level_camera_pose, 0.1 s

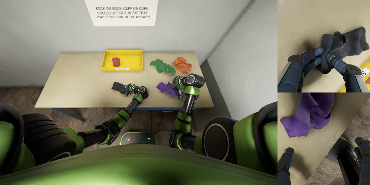R 274 701 370, 0 100 0, 61 0 -79, 126, tips 0 -75 145, 12 74 147, -12 74 146. L -104 824 434, -38 88 29, -70 -47 53, 1, tips 0 10 147, 12 -8 148, -12 -8 148. Base. Head 0 63. Camera 1674, 0 89 45, 100 0 0
R569675343500600500561500421126t500500500i500500500m500500500 L474706359462588529430453553001t500500500i500500500m500500500 B500500500 E500500

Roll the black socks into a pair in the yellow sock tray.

R568675343500600500561500421126 L473703359473594520424466555000t500473484i500521489m500521489
